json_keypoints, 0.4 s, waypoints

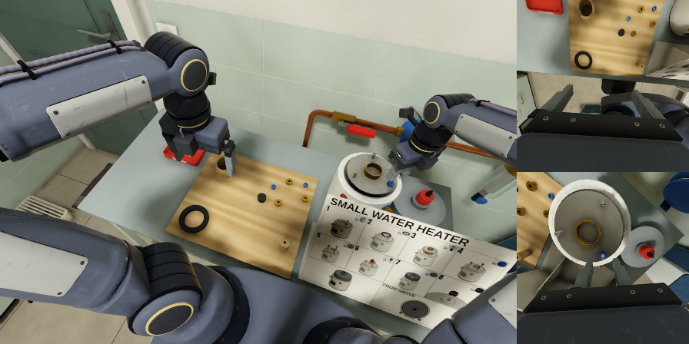R 532 -203 236, 0 0 -100, 63 -78 0, 36. L 301 238 383, 0 0 -100, 0 -100 0, 110. Base. Head 20 56. Camera 40 24 811, 53 19 -83, 34 -94 0
{"right": {"points": [532.2, -203.2, 356.1, 514.5, -181.5, 236.0, 549.8, -225.4, 236.1]}, "left": {"points": [301.0, 237.8, 502.7, 300.8, 172.8, 382.7, 300.8, 302.8, 382.8]}, "base": [0.0, 0.0, 0.000], "head": [0.345, 0.971]}

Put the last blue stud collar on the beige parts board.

{"right": {"points": [533.1, -202.6, 312.6, 515.4, -181.0, 192.6, 550.7, -224.8, 192.7]}, "left": {"points": [301.0, 237.7, 502.7, 300.8, 172.9, 382.7, 300.8, 302.9, 382.8]}, "base": [0.0, 0.1, 0.000], "head": [0.343, 0.970]}
